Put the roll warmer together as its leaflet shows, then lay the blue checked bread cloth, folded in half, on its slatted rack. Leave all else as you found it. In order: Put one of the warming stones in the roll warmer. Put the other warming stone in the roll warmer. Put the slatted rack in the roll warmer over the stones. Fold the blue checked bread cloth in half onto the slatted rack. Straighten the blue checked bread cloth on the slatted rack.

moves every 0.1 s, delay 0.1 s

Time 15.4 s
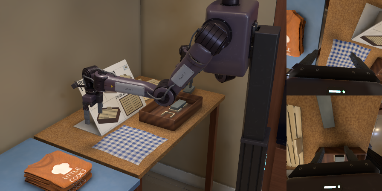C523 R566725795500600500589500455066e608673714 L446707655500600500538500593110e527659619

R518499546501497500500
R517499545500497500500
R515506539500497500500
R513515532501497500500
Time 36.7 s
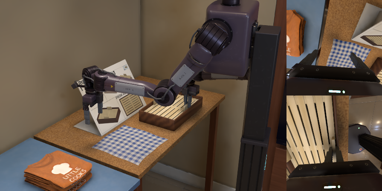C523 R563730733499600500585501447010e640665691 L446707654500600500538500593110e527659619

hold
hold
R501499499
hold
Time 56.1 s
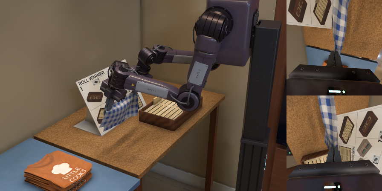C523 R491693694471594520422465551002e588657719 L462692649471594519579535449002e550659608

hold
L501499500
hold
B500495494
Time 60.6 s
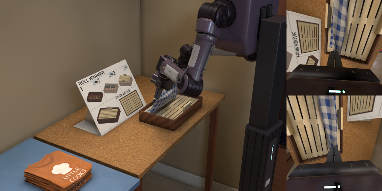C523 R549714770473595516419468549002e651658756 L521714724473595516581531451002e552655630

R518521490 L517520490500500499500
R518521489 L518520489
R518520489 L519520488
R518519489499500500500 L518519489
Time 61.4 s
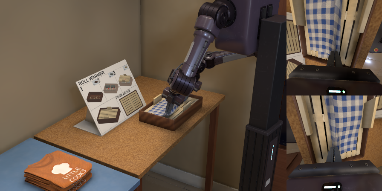C523 R563731762474596515419471550002e663655761 L535731716475596515582529451002e544650623

R506504497 L506504496
hold
hold
hold
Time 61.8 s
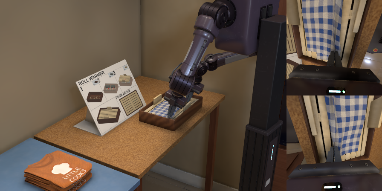C523 R566734760474596515419471550002e665655762 L538734714475596515582529451002e543649622

hold
hold
R500499499
hold
R500500499
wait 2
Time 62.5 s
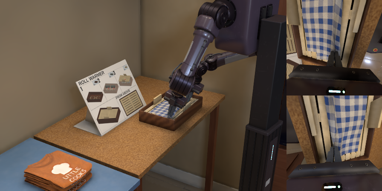C523 R565734760475596515418471550002e664655762 L538734714475596515582529451002e543649622

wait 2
R501499501500500500518 L501500500500500500518
R503499501 L502499500
R508496497 L506495497
R512491494 L511491492
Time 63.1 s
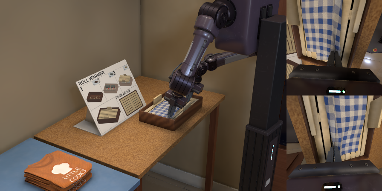C523 R565734760475596515419471550002e665655762 L538734714475596515582529451002e543649622

R513483494 L512484491
R511476496500500500511 L509476493500500500508
R507469499500500499500 L504469494500500499500
R504465504499500498514 L499464494499500498515
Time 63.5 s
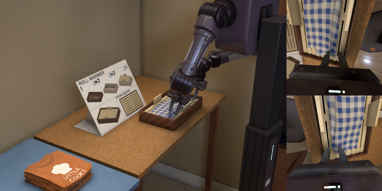C523 R570727758474596514418471550029e671653761 L542727711475596515582529451028e544647618

R503462508498500496500 L495462494498500497500
R504462511498500495508 L492463492497500496508
R505469510498500496500 L492469490497500496500
R505478508498500497500 L494478492
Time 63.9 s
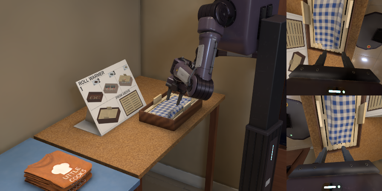C523 R572710761479597512417475550050e668659743 L540710709480597513583524450050e566653616

R503488504 L497488496498500499500
hold
R500500501500501499500
hold
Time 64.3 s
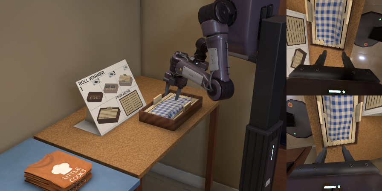C523 R573704763481598510416478551050e661661729 L538704706483598511584520449050e583656623

hold
hold
hold
L501510504499500497495
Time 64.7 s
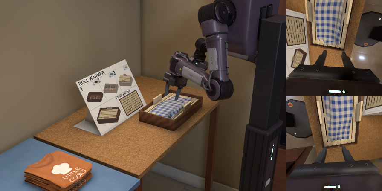C523 R573704763482598510417479551050e661661729 L538704707483598511584521449050e582656622

L501522508497500494500
L501529511495500493495
L501533512495500492500
L501533511495500492495
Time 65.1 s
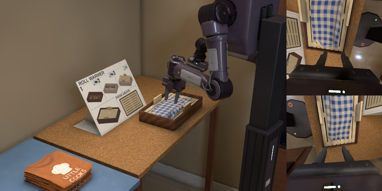C523 R573704764482598510417479551050e661661729 L538713710490599506585512448045e583659630

L501530508496500494500
L501524505498500496495
L501519501
L501516500500500500495
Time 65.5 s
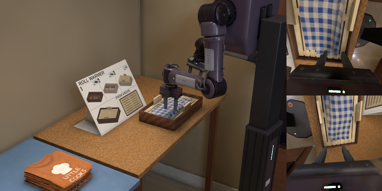C523 R573705764482598510417479551050e661661729 L538726714500600500585500448043e578661638

L500512499500500500495
L501507499
L501502500500500500495
L501499500500500500497
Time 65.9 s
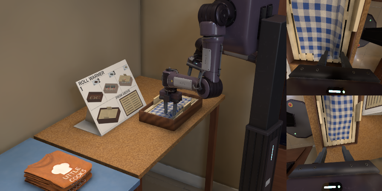C523 R573704763482598510417479551050e661661729 L538732714500600500585499448035e574661637

L501499500501500500495
L501499499501500500495
L501499499500500500495
L501499500500500500495
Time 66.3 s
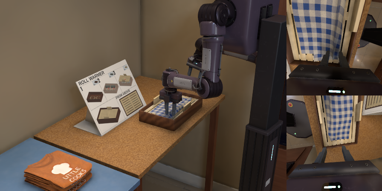C523 R573704764482598510417479551050e661661729 L538732714501600500585500448030e574661637

L500500500
L500500499500499500495
hold
L501499500500500501495
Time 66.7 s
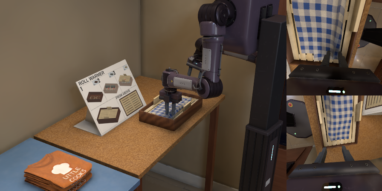C523 R573704764482598510417479551050e661661729 L538732714501600500586500449025e574661637

hold
hold
hold
L501500499500500500495
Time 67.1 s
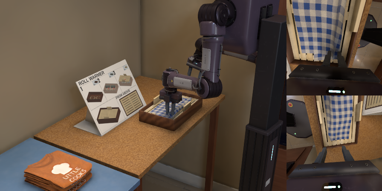C523 R573704764482598510417479551050e661661729 L538732714500600500586500448020e574661636

hold
L501499499500500500495
hold
L501500500500500500497
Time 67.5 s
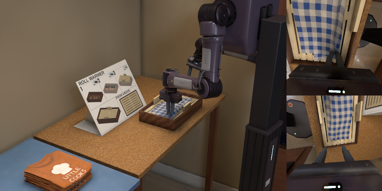C523 R573704764482598510417479551050e661661729 L538732714500600500586500448010e574661636

L501500500
L501499500500500500497
L501499499
hold
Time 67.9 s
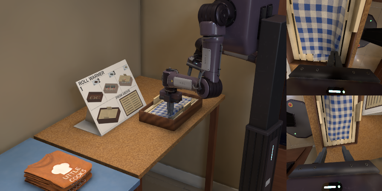C523 R573704764482598510417479551050e661661729 L538732714500600500586500448002e574661636

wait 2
L500500500500500500504
L501499499
L503498497502498504500
L506497495504497508500
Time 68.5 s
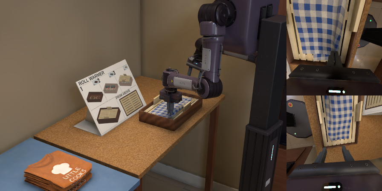C523 R573705764482598510417479551050e661661729 L539732714499600501586501449002e574661636

L508497492505496509500
L508496492506496508500
L508496493505496508500
L508496494505497509500
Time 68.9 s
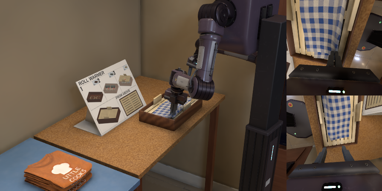C523 R573704763482598510417479551050e661661729 L542730711486599507588516455002e564656623

L508497494505497509500
L507497494504497507500
L504498495502498504500
hold
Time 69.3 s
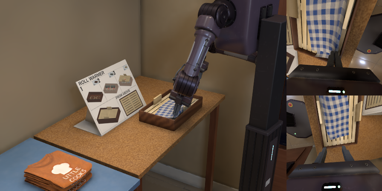C523 R573704764482598510417479551050e661661729 L544729708474596512587529460002e547648617

hold
hold
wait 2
L501500499
hold
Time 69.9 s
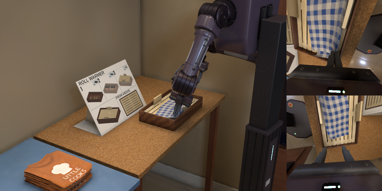C523 R573704763482598510417479551050e661661729 L544729708474596513587529460002e546648617

hold
L501500500
hold
hold
L500498501
L499498502500502500514
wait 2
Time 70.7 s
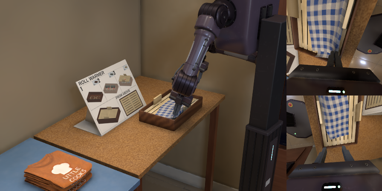C523 R573704763482598510417479551050e661661729 L544729708474596513587529459002e546648617

L501499500
hold
hold
L502498499
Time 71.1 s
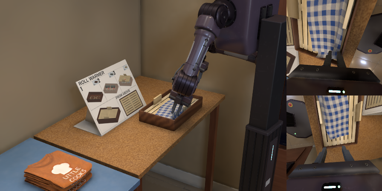C523 R573704763482598510417479551050e661661729 L544729709474596513586529459016e546648617

L503490498
L504481497500501500510
L502472498499503499500
L498466499499504497526
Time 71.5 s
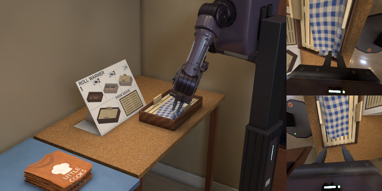C523 R573704764482598510417479551050e661661729 L545723708475596513586529458016e547647615

L493462499498505496500
L489463498497505496515
L490470497497503497500
L493479497497502498500
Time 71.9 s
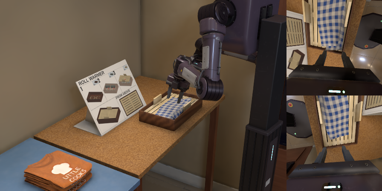C523 R573704763482598510417479551050e661661729 L541707707481598512584522451050e571653614

L496489499
hold
L499499500500500500500
L500499499
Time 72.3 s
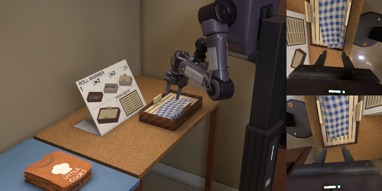C523 R573705764482598510417479551050e660661729 L539703707483598510584520449050e582655620

hold
hold
hold
hold
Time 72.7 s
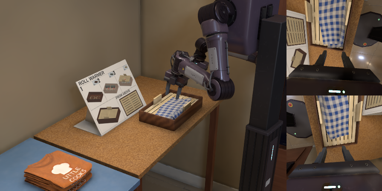C523 R573704763482598510417479551050e661661729 L539703707483598510584520449050e583655620

hold
hold
hold
hold
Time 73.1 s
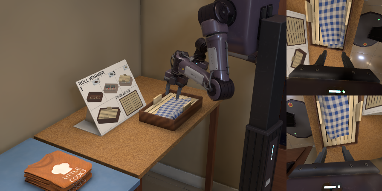C523 R573704764482598510417479551050e661661729 L539703707483598510584520449050e583655620

hold
hold
hold
hold
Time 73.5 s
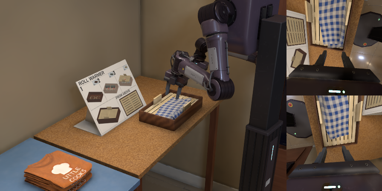C523 R573704764482598510417479551050e661661729 L539703707483598510584520449050e583655620

done
